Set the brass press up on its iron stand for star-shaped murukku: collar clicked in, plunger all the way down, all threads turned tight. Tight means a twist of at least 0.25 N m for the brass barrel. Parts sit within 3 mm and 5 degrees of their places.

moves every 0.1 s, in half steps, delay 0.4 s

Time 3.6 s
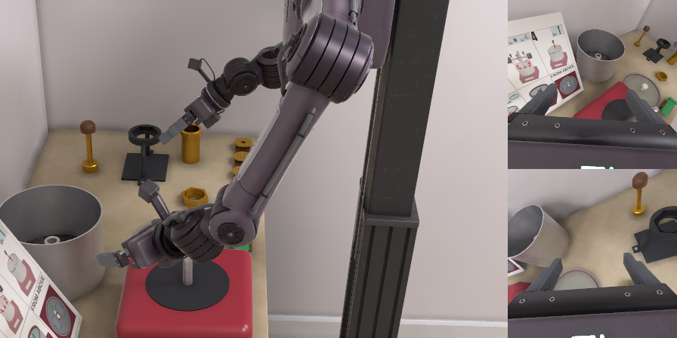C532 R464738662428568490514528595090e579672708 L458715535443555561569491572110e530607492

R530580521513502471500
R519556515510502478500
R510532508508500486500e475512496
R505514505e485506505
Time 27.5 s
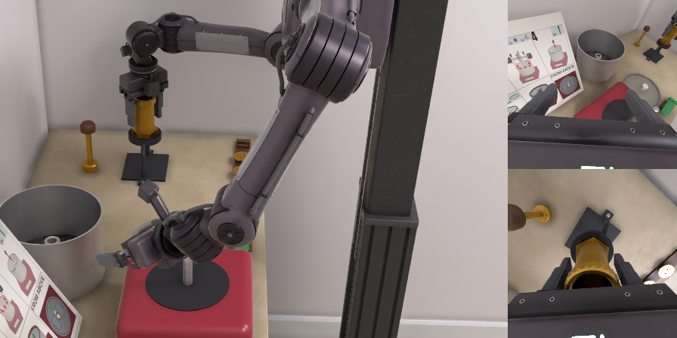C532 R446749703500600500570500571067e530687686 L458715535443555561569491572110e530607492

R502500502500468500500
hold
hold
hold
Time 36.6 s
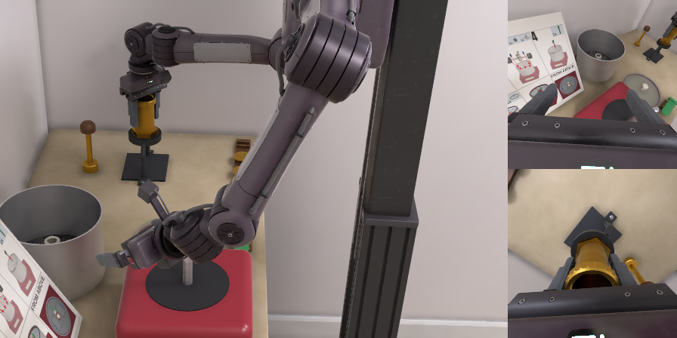C532 R446750703500600500424500436055e531687679 L458715535443555561569491572110e530607492

R502500502500608502500
R502500502500608502500
R502500502500604500500e477492484
R502500502500584500500e493498495
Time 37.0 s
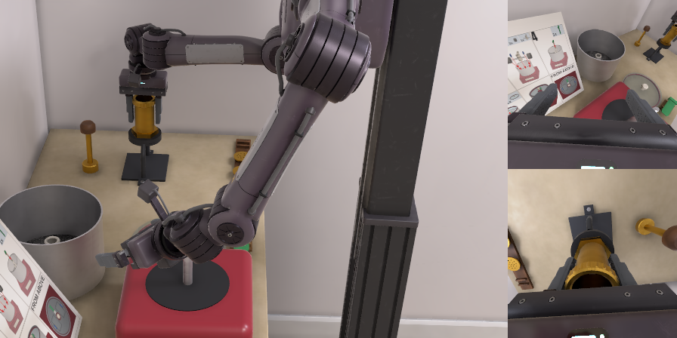C532 R446750703500600500401500514055e527686678 L457715535443555561569491572110e530607492

R502500502500560500512e498500498
R503500504500532500500
hold
hold
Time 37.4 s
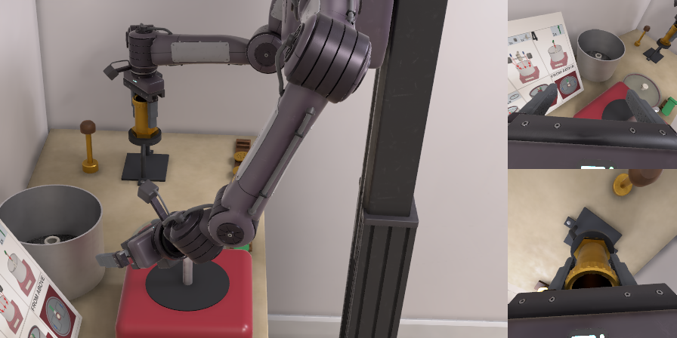C532 R446750703500600500443500582055e520684674 L457715535443555561569491572110e530606492

R502500502500500500500
hold
R502498502500496502500
R502498502500476502500
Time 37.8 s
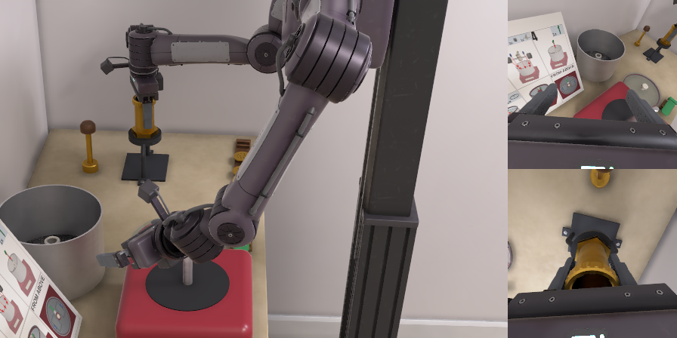C532 R446750703500600500469501595055e520684674 L458715535443555561569491572110e530607492

R502500502500452500500
R502500502500422500500
R501498504500400500500
R502498502500392500500
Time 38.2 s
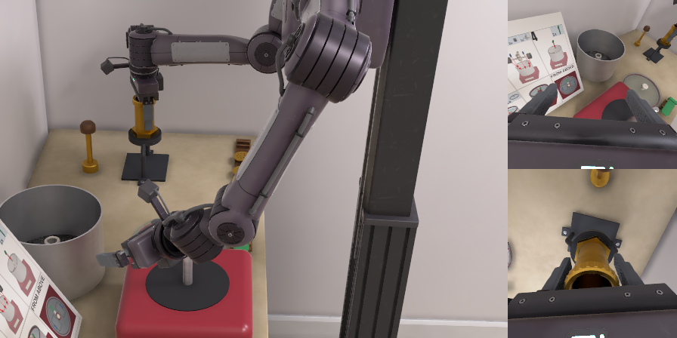C532 R446750703500600500468500595067e520684674 L458715535443555561569491572110e530607492

R502498502500390500500
R502500500498390500500
R502500502498390500500
R500498502500390500500
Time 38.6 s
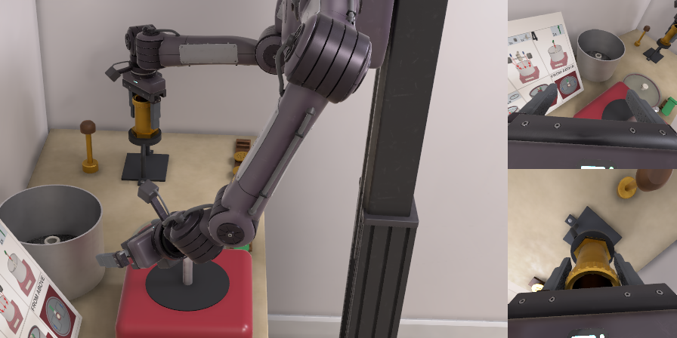C532 R446750703500600500422500563067e525686677 L458715535443555561569491572110e530607492

R502500502500390500500
R502500502498390500500
R502500502498390500500
R500498502500390500500
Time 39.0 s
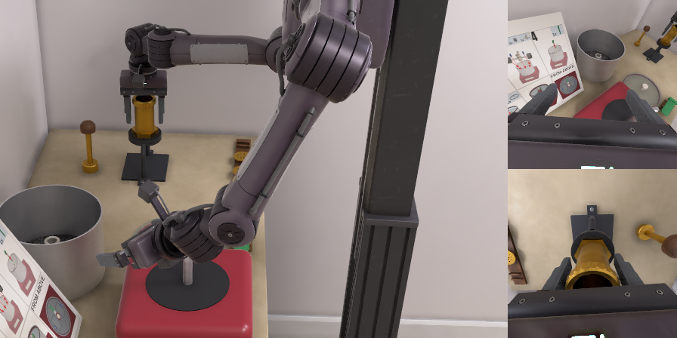C532 R446750703500600500402500483067e530687679 L458715535443555561569491572110e530607492

R500498502500392500500
R502500502500392500500
R502500502498390500500
R502500500498390500500
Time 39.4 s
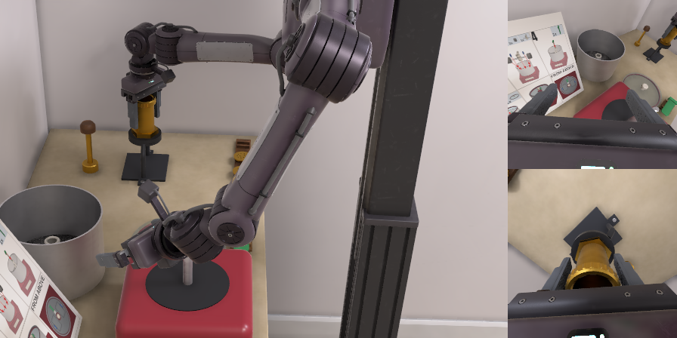C532 R446750703500600500449500414067e533687680 L458715535443555561569491572110e530607492

R500498500500394500500
R502500502500414500500
R502500502500438500476
R502498502500468500500
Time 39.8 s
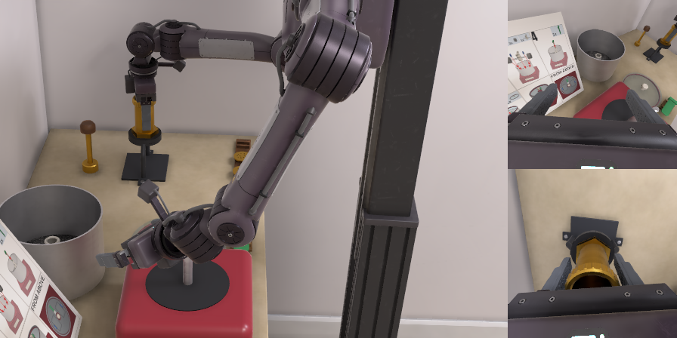C532 R446750703500600500531500405067e533687682 L458715535443555561569491572110e530607492

R502498502
R502500502498500500500
hold
hold
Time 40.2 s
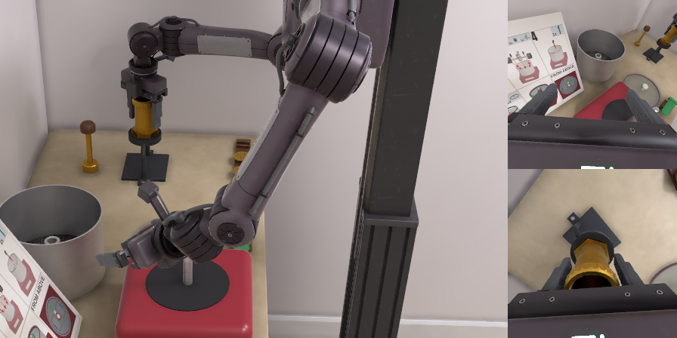C532 R446750703500600500583500444067e532687684 L458715535443555561569491572110e530607492

hold
hold
R502500502500524500500
R502500502500552500500
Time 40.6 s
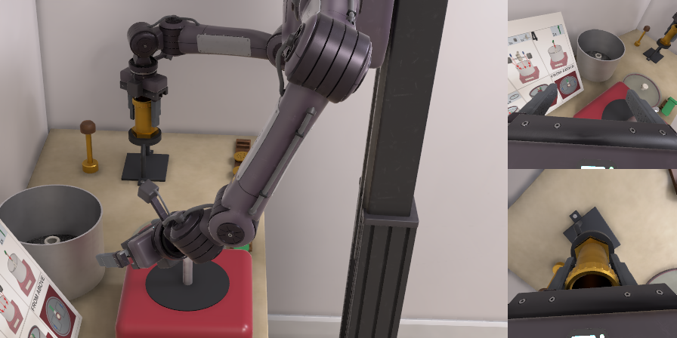C532 R446750703500600500585500448056e532687684 L458715535443555561569491572110e530607492

R502500502500580500500
R502500502500602500500
R502500502500610500500
R502500502500610502500
R502500502500612502500
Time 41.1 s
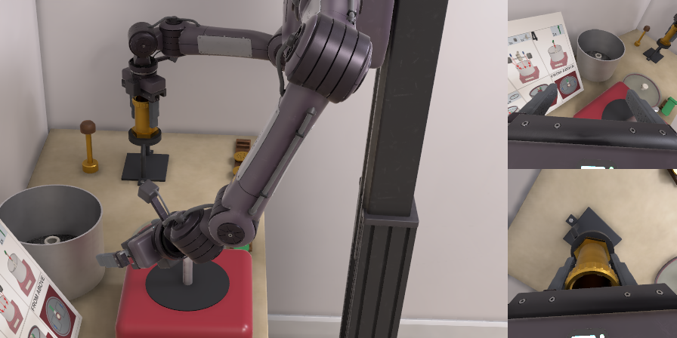C532 R446750703500600500568500427056e532687684 L458715535443555561569491572110e530607492

R502500502500612502500
R502500502500610502500
R502500502500610502500
R502500502500610500500
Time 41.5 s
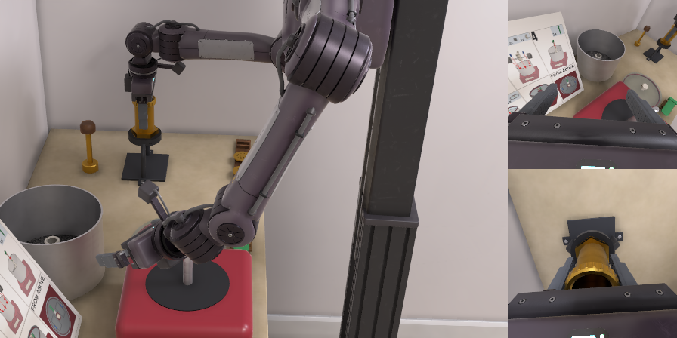C532 R446750703500600500490500401056e533687681 L458716535443555561569491572110e530607492

R502500502500612500500
R502500502500612502500
R502500502500608502500
R502500502500598502500
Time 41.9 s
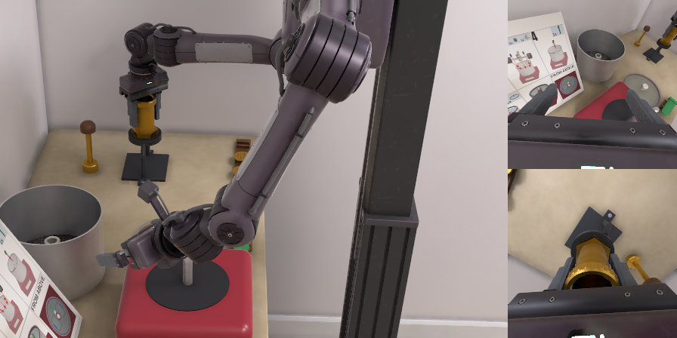C532 R446750703500600500418500443056e533687680 L458715535443555561569491572110e530607492

R502500502500584502500
R502500502500566502500
R502500502500552502500
R502500502500542502500
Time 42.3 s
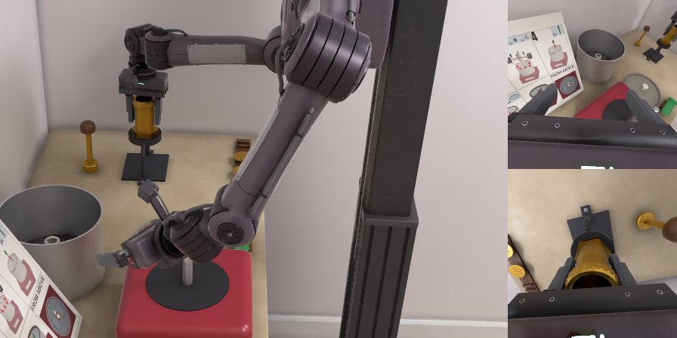C532 R446750703501600500403500523056e529687679 L457715535443555561569491572110e530607492

R503500504500534502500
R503500504500528502500
R503500504500524502500
R502500502500522502500
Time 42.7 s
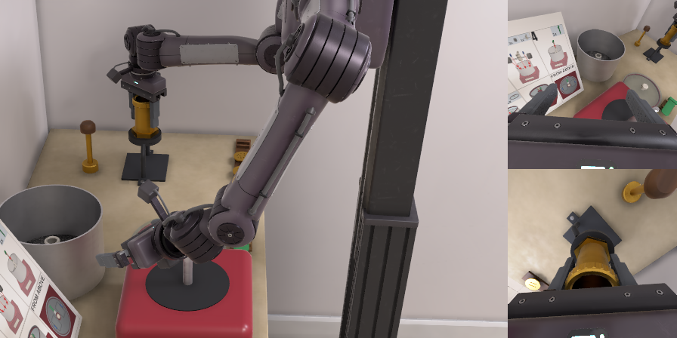C532 R446750703501600500425501566056e525686677 L458715535443555561569491572110e530607492

R502500500500520500500
R502500500500514500500
hold
hold
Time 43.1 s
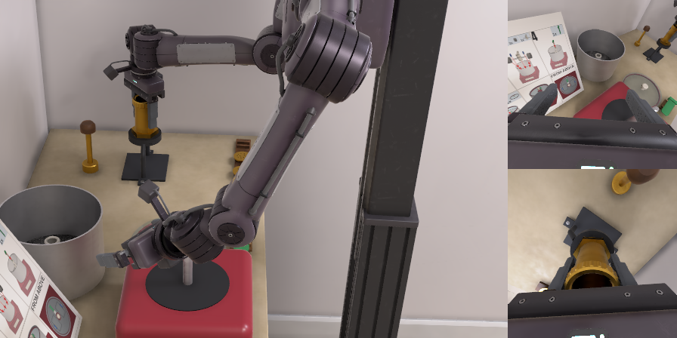C532 R446750703500600500439500579056e523685676 L458715535443555561569491572110e530607492

R502500502500510500500
R502500502500518500500
R502500502500522502500
R502500502500500500500
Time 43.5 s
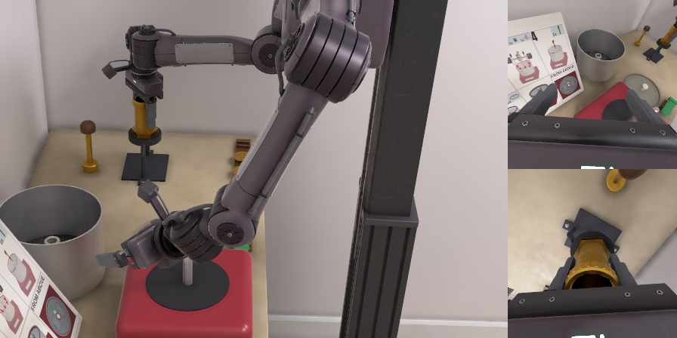C532 R446750703500600500445500584055e522685675 L457715535443555561569491572110e530607492

hold
hold
hold
hold
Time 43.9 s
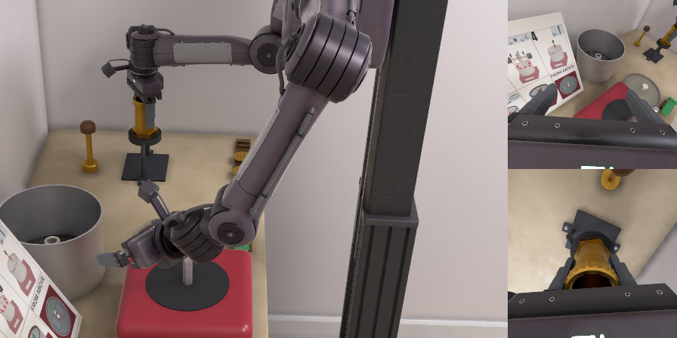C532 R446750703500600500453500588055e521685674 L458715535443555561569491572110e530607492

R502500502500496500518
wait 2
R502500502500496500500
R502498502
R500488502500490500500
R501478504500476500500
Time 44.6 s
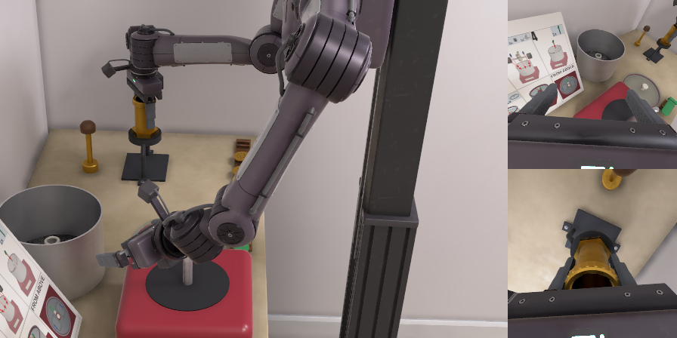C532 R446751703500600500451500587060e521685675 L458715535443555561569491572110e530607492

R501462504500456500500
R502444502498436500500
R504434499498426500500
R502432500500422500485
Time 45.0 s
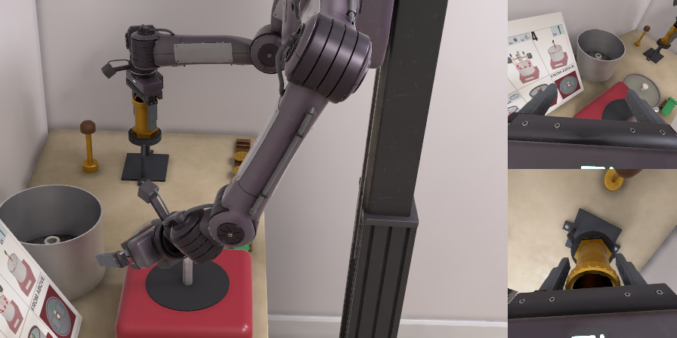C532 R446750703501600500447500585073e522685676 L458715535443555561569491572110e530607492

R471440499507418507500
R429452498517416515500
R400476495523412518500
R391502493529410517500
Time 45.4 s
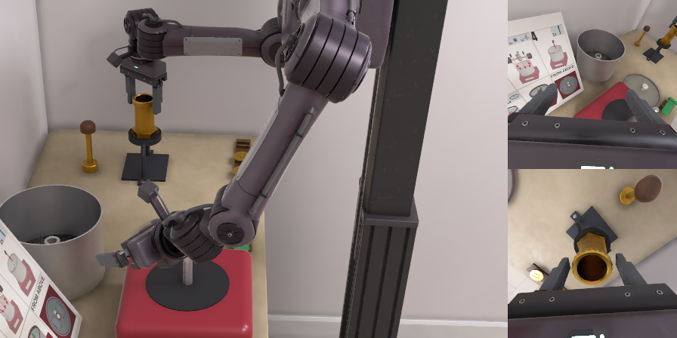C532 R446738703500600500416500554073e527686688 L458715535443555561569491572110e530607492

R399524493531410517500
R414540495533410513500
R438552495532418509500
R461558497530430507500
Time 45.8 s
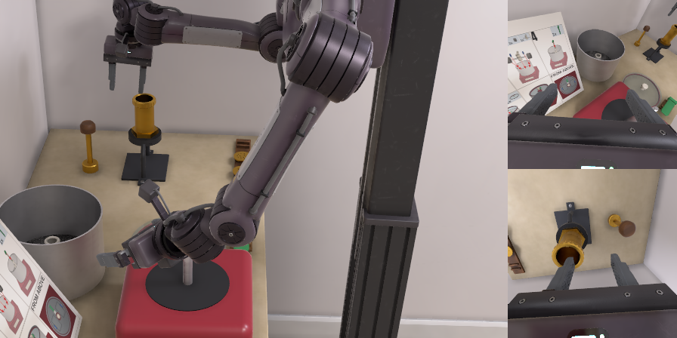C532 R432729703489599509401490490058e523685689 L458715535443555561569491572110e530607492

R480554499521450504500
R494540501513472502500
R500522502504488501500
R503510504500496502500
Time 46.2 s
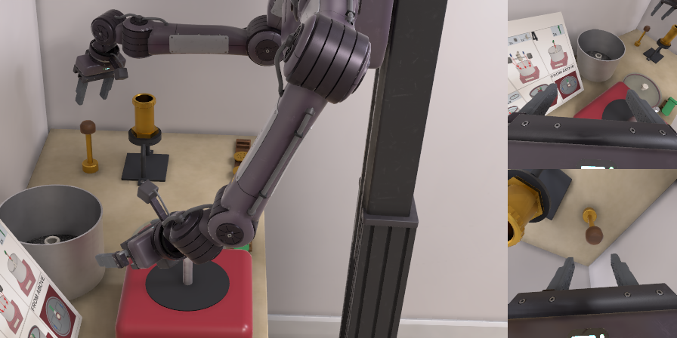C532 R413736701470594520431493428058e519684684 L457715535443555561569491572110e530606492

hold
hold
R502508502500504500500
R502520500
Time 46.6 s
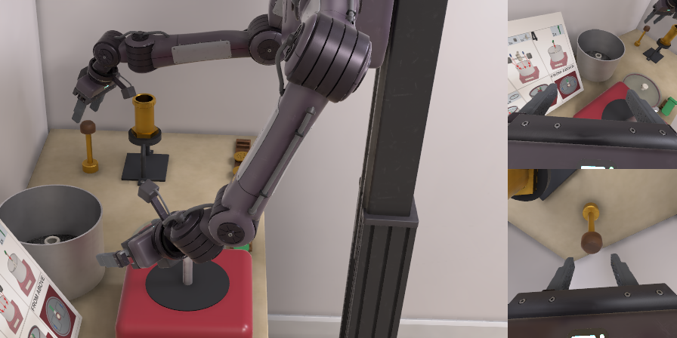C532 R410745700464591521452501412058e519684685 L458715535443555561569491572110e530607492

R502528500498504500500
R502530502
R502530502
R502528502
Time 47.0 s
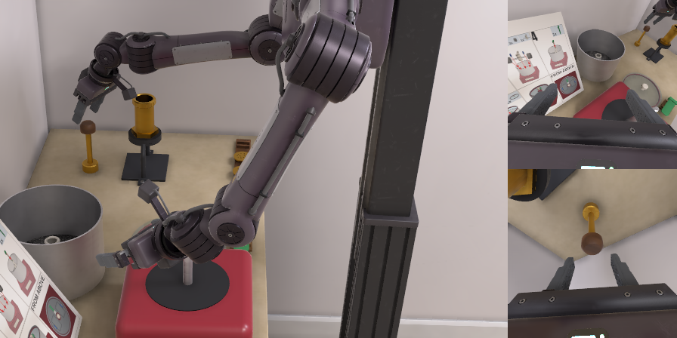C532 R410747700463590521451501413058e519684685 L458715535443555561569491572110e530607492

R502522502500500502500
R502516502500500502467
hold
hold
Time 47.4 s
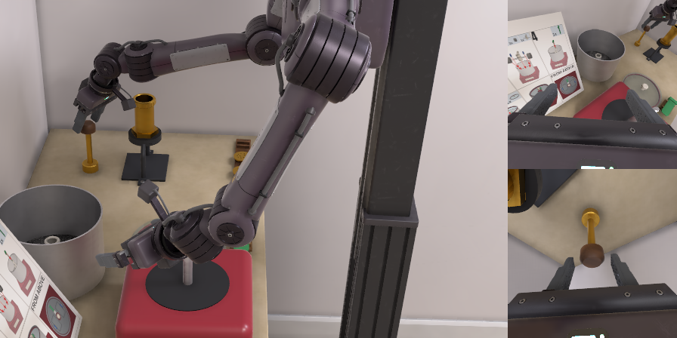C532 R410753700464591521450500413058e518684684 L458715535443555561569491572110e530607492

hold
hold
hold
hold
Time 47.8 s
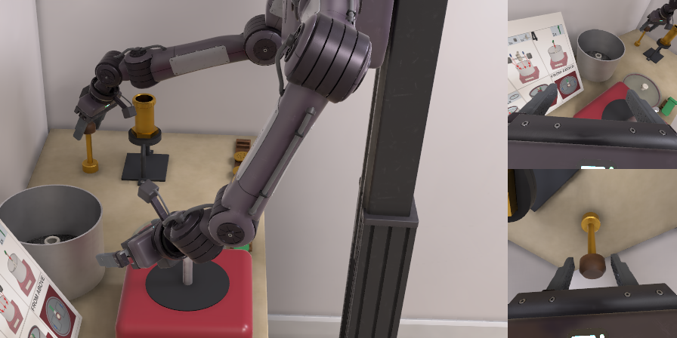C532 R410757700463590522450500413058e517683683 L458715535443555561569491572110e530607492

hold
R502498502
R502486502
R502466502
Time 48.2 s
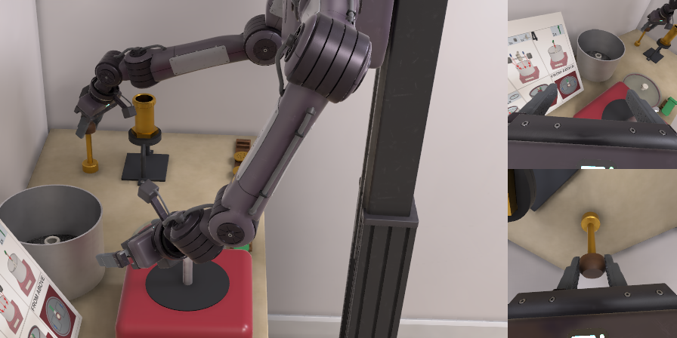C532 R410757700463590522450500413037e517683683 L458715535443555561569491572110e530607492

R503436504
R507410503
R513394504498498500500
R517386507
R526386512498496502500
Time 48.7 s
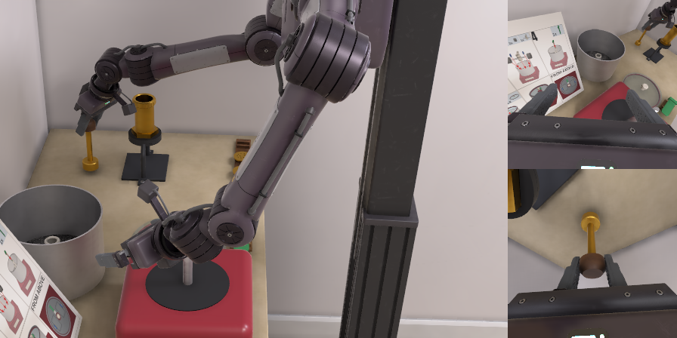C532 R410754700463590522450500413037e518684684 L457716535443555561569491572110e530607492

R537390514
R551398515498496502500
R564406517498494502500
R582422516500494502500
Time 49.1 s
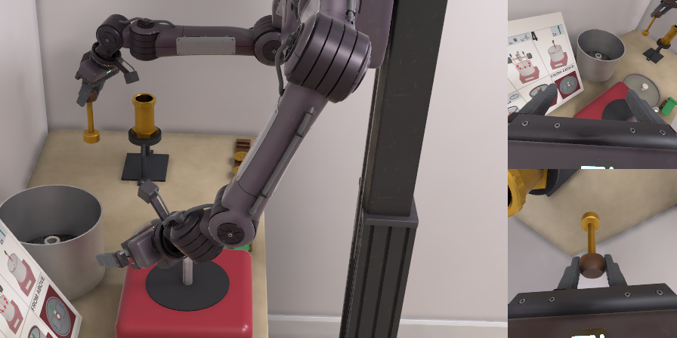C532 R412732701463591520451499413037e523685687 L458715535443555561569491572110e530606492

R593440512502494500500
R590466505502492498500
R577488499502492498500
R550506497502496498500
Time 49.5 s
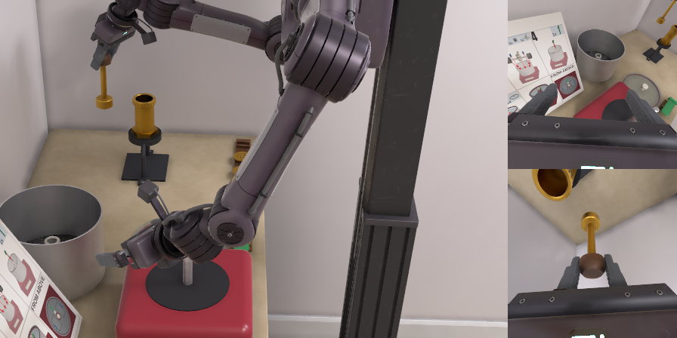C532 R422710704461590518454497411037e531686691 L457715535443555561569491572110e530607492

R526514498502498500500
R510510498502498500500
hold
hold
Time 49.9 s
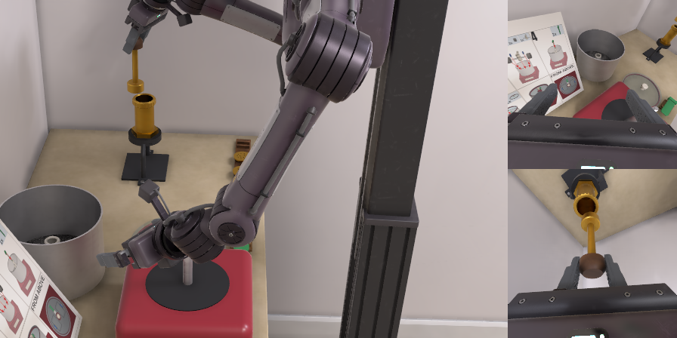C532 R441702705460590517459499409037e546687691 L458715535443555561569491572110e530607492

hold
R505504503
R507514503500500502500
R504518501
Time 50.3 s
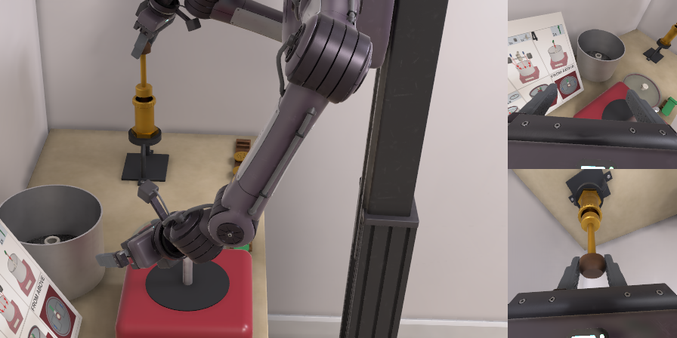C532 R444704704461590517460500408037e550687691 L457716535443555561569491572110e530607492

R502520502
R502532502
R504544501
R504548501
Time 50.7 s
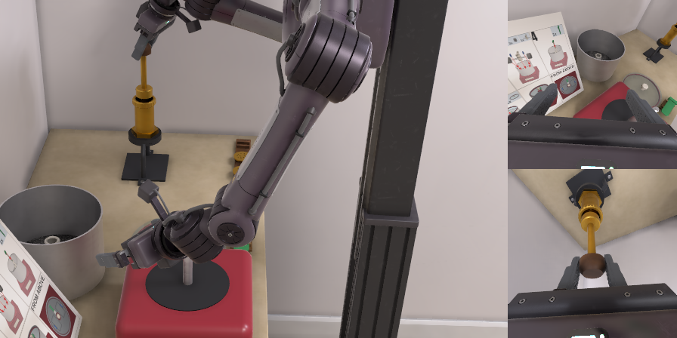C532 R444706704460590517460500408037e551687690 L458715535443555561569491572110e530607492

R504550501
R502550502
R502548502
R503540504
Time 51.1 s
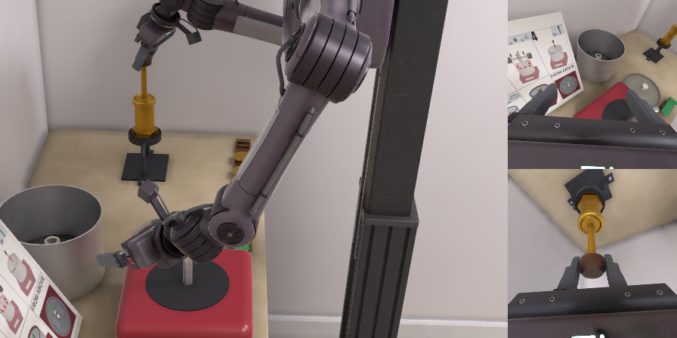C532 R444713704460590517460500408037e553687687 L458716535443555561569491572110e530607492

R505532503
R504522501
R502514502500500500523
hold
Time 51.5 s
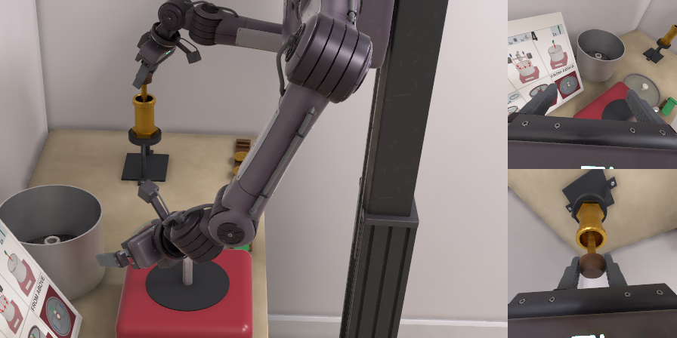C532 R444725704460590517461500408037e555687683 L458715535443555561569491572110e530607492

hold
hold
hold
hold
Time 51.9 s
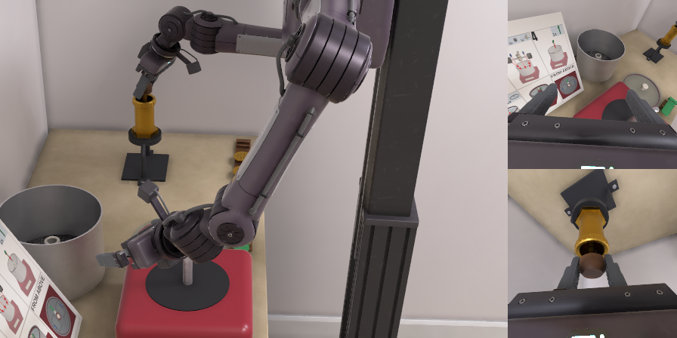C532 R444730704460590517460500408037e555687681 L458715535443555561569491572110e530607492

hold
hold
hold
R502486502
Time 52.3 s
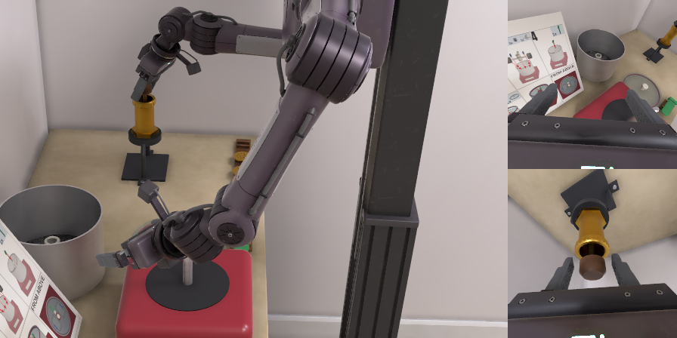C532 R444731704460590517460500408060e555687681 L457716535443555561569491572110e530607492

R502470502
R504456501
R512448500
R537454493
R565466487
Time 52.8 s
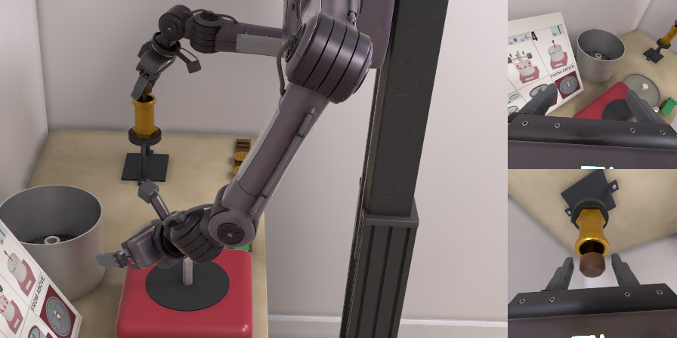C532 R444729704460590517460500408060e555687681 L458715535443555561569491572110e530607492

R574478483
R570486484
R551492489
R530496495
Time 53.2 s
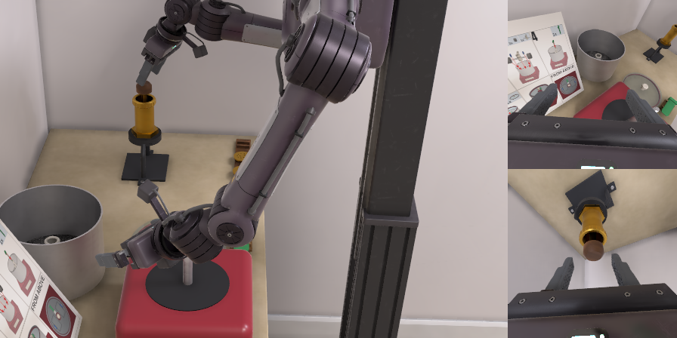C532 R450719703460590517460500408060e558686685 L457716535443555561569491572110e530607492

R512498498
R504500501
hold
hold
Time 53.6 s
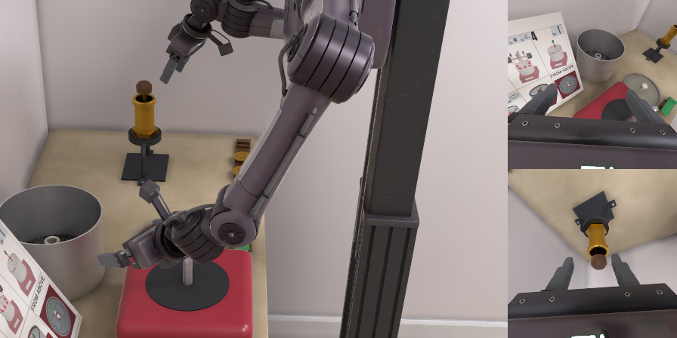C532 R463716699460590517460500408060e573681687 L458715535443555561569491572110e530607492

hold
hold
hold
hold
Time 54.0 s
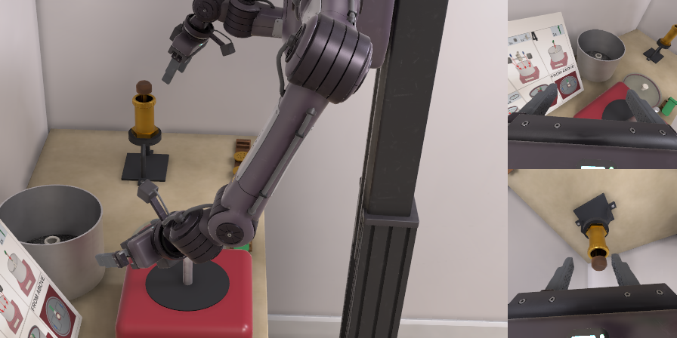C532 R464716699460590517460500408060e574680688 L457715535443555561569491572110e530607492

hold
hold
hold
hold
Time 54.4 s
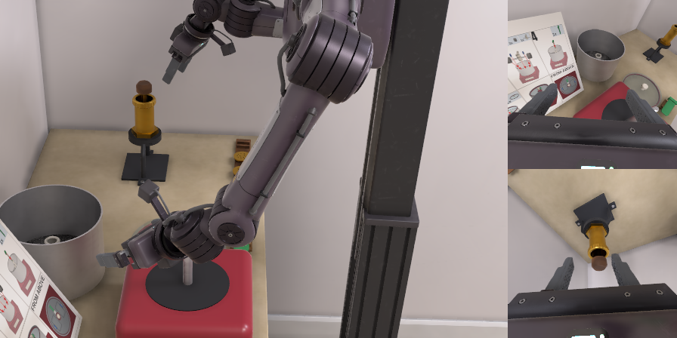C532 R464716699460590517460500408060e574680688 L458715535443555561569491572110e530607492

hold
hold
hold
hold
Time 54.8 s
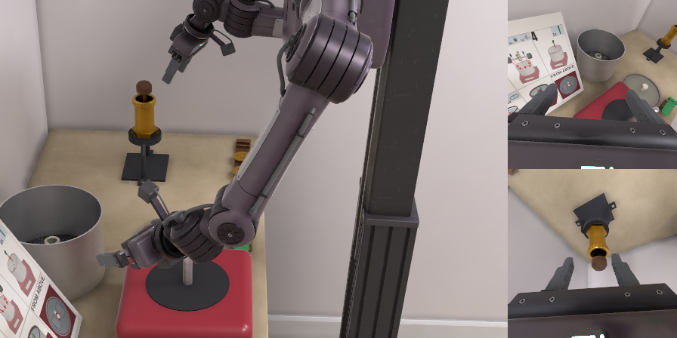C532 R464716699460590517460500408060e574680688 L458715535443555561569491572110e530607492

done
